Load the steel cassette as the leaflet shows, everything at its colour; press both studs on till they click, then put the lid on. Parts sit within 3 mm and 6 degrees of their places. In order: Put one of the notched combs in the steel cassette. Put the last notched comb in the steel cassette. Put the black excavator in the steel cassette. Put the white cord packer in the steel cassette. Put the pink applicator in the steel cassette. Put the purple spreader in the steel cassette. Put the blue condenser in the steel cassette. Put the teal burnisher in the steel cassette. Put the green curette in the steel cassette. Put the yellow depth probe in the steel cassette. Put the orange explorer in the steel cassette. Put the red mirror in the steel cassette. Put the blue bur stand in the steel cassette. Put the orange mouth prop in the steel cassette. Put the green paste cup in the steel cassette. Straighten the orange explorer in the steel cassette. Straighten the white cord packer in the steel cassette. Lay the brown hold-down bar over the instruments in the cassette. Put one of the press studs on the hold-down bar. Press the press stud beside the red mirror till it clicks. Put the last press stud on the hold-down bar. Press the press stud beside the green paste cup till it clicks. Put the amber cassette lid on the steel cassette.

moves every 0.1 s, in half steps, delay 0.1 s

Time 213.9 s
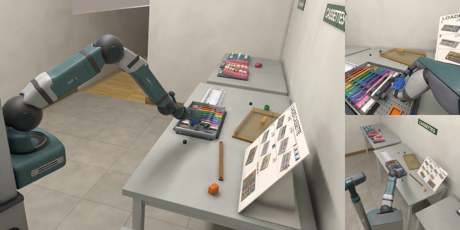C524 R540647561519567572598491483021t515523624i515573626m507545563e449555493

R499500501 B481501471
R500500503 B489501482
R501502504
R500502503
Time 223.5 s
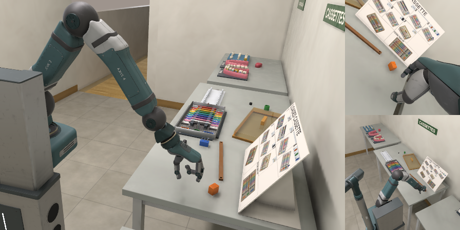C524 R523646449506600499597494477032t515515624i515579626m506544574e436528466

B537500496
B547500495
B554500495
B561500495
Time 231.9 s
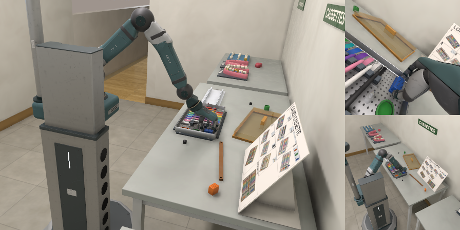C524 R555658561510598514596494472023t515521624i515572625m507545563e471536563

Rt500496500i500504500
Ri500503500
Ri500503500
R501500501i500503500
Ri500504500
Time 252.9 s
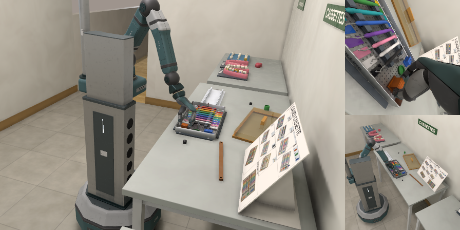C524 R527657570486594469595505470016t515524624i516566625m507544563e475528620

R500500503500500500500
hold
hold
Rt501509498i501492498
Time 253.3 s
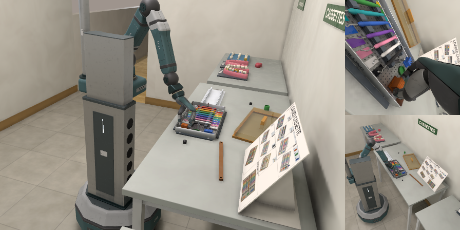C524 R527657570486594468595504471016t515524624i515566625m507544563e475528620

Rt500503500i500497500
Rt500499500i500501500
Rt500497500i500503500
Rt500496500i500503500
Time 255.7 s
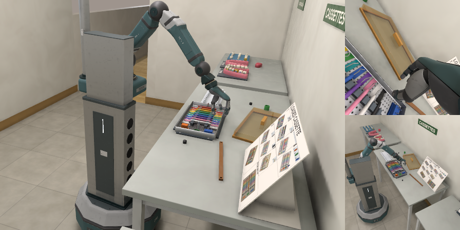C524 R572642578496598481596499474024t515520624i515574625m507544574e487533625

R610500522508502494500
R609500521510502493500
R609500521510504493500
R609500521510504493500
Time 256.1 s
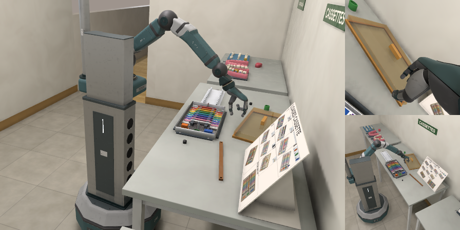C524 R595642582499599487596497472024t515520624i515574625m507544574e499543624

R609500521508504494500
R609500521508504494500
R600502518508504494500
R586506515507504493500
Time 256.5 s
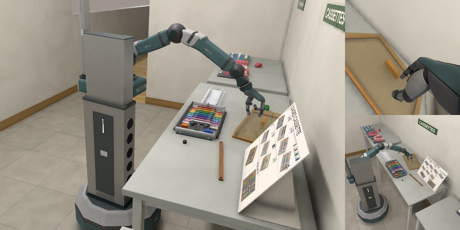C524 R618642586502600494595496469024t515520624i515574625m507544574e512558624

R558516510504504496500
R530524507503502497500
R511518503
hold
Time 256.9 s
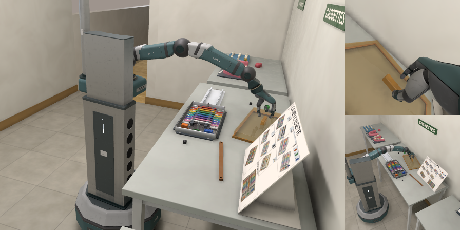C524 R631645588504600498594496467024t515520624i515574625m507544574e519574624

hold
hold
B503500500
B513500502
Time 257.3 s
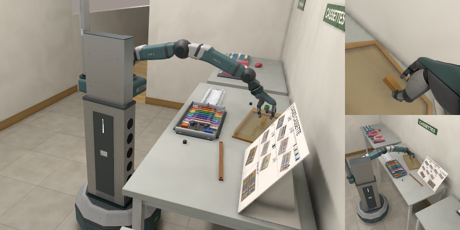C524 R631646588505600498594495467024t515520624i515574625m507544574e519575624

B526500505
B540500508
R501500504 B551500510
B559501512
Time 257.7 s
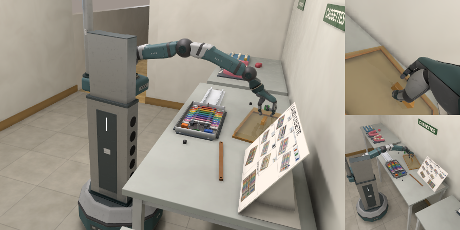C524 R636646599505600498595495468024t515520624i515574625m507544574e523575633

B563501513
B564501512
B561501510
B556501510
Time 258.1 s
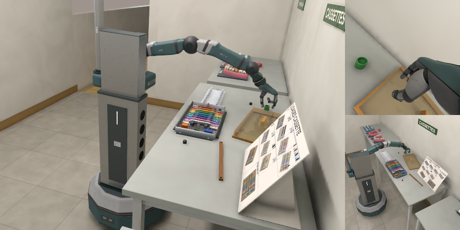C524 R648646630505600498596495471024t515520624i515574625m507544574e534575660

B547500508
B535500505
B521500504
hold
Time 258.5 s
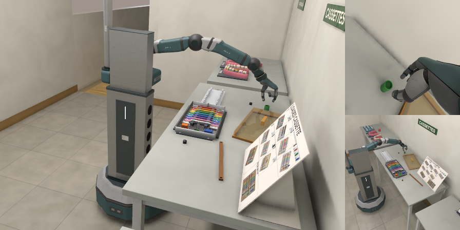C524 R656646653505600498596495474024t515520624i515574625m507544574e541575680

hold
hold
hold
hold
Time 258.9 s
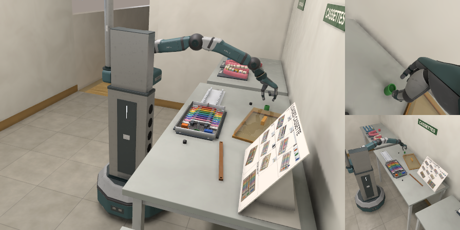C524 R657646655505600499596495474024t515520624i515574625m507544574e542575682

hold
hold
hold
R500514497
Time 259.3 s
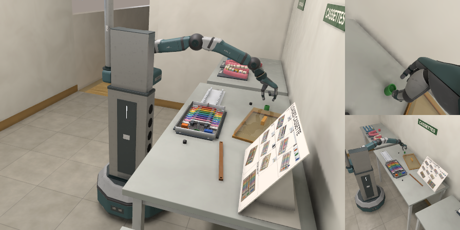C524 R657646655505600499596495474024t515520624i515574625m507544574e542575682

R500530494
R500542494
R500544497
R500538500
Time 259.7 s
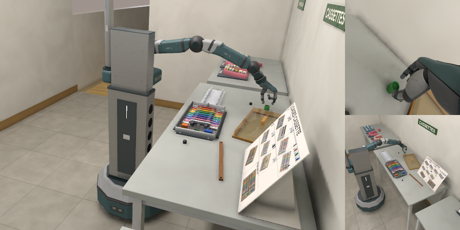C524 R657653654505600498596495474024t515520624i515574625m507544574e543578682

R500528500
R500514500
hold
hold
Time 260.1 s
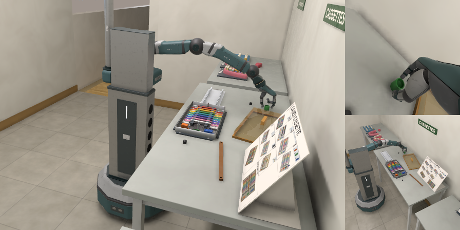C524 R657657654505600498596495474024t515520624i515574625m507544574e544581682

Rt500505500i500495500
hold
Rt500505500i500495500
Rt500504500i500494500
Rt500504500i500495500
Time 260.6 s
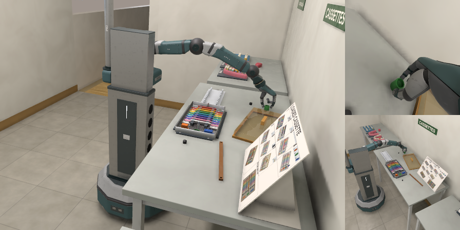C524 R657657654505600498596495474017t515524624i515569626m507544574e544581682

Rt500504500i500494500
Rt500503499i500496499
Rt501506498i501493497m500500498
Rt501510497i502490496m500500497
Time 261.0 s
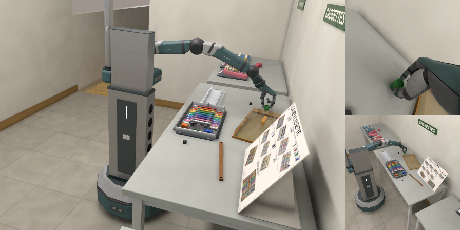C524 R657657654505600498596495474015t515525625i515566626m507544574e544581682

Ri502491497
Rt501511498i501491498m500500497
Rm500500497
Rm500500497
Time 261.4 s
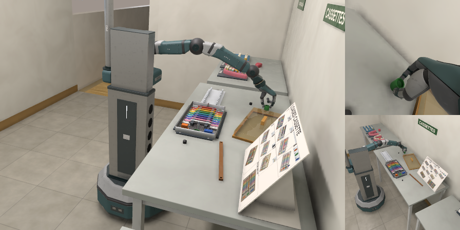C524 R657657654505600498596495474014t515526624i515566625m507544570e544581682

hold
Rm500500497
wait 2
Rt500509498m500500497
hold
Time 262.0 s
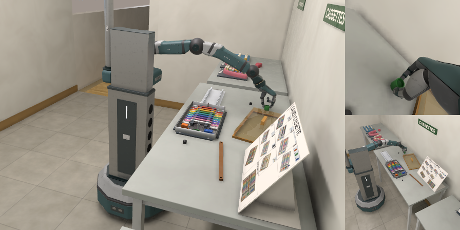C524 R657657654505600498596495474013t515527624i515566625m507544566e544581682

hold
R499482501i502490498m500501498
R496466499
R477452492500502497500
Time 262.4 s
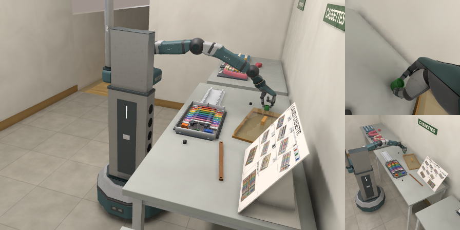C524 R657656654505600498596495474014t515527624i515566625m507544563e543580682

R452452480499506496500
R425460468500508494500
R405480459499510493500
R397492456497510494500
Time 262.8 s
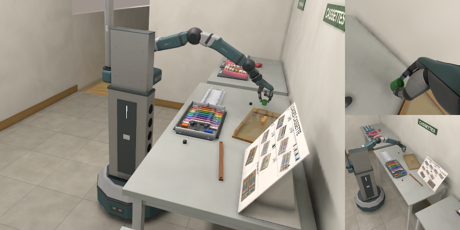C524 R648647651508600498595492471014t515527624i516566625m507545562e537564681

R395494455497512494500
R395492455499512496500
R394492454499514496500
R394494454497514494500
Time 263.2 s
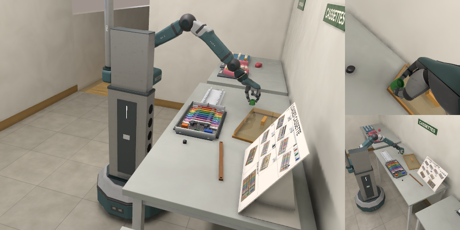C524 R627645642513599495592486463014t515527624i516566625m507545562e525546679

R394494454497514494500
R397494454497514497500
R397492454497516497500
R395494452496516496500
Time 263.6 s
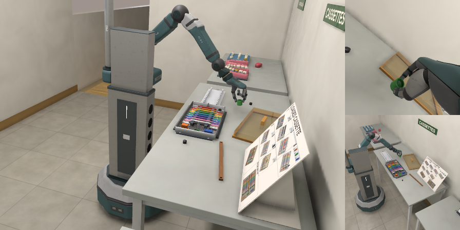C524 R605643633517598491587481454014t515527624i516566625m507545562e513536677

R397494454496518496500
R404494458496516496500
R415494461497516497500t502510498
R435496469497512497500
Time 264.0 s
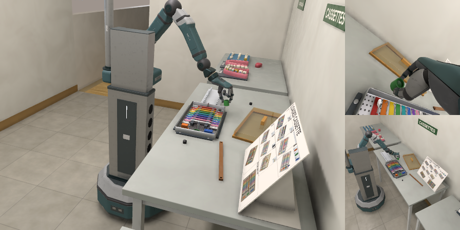C524 R584642625520597486580476445014t515527624i516566625m507545562e503530677

R455496477499508499500
R476498487
R490498493500502500500
hold
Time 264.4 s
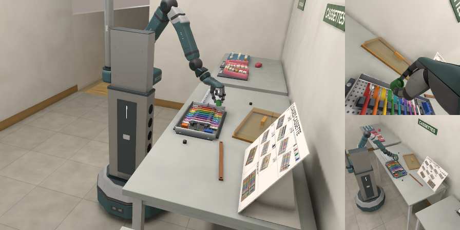C524 R574641620520597484576474440014t516527624i516566625m507545562e498527676

hold
B499500499
B491500491
B476500476
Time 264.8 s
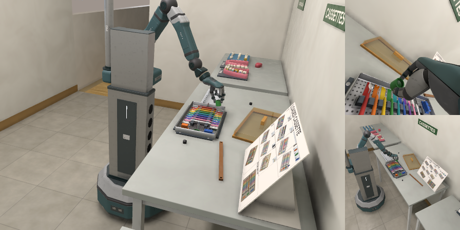C524 R574641620520597484575474440014t516527624i516566625m507545562e498527676

B460501459
R499502493 B449502446
R500500497 B445503442
B448503446
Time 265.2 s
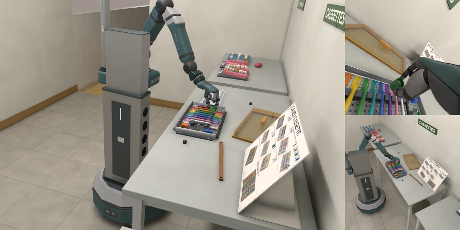C524 R560641595518597482569474432014t516527624i516566625m507545562e491527659

B457502456
B472501472
R501500504 B488501488
R503500506
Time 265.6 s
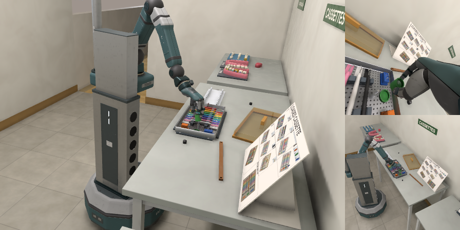C524 R540641566516597480560474424014t516527624i516566625m507545562e479527638

hold
hold
hold
hold
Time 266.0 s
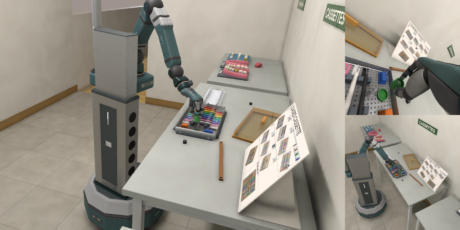C524 R539641566516597480559474424014t516527624i516566625m507545562e479527638

R501502501 B500500500
R501514501499498501500
R503528503
R504534504499496501500
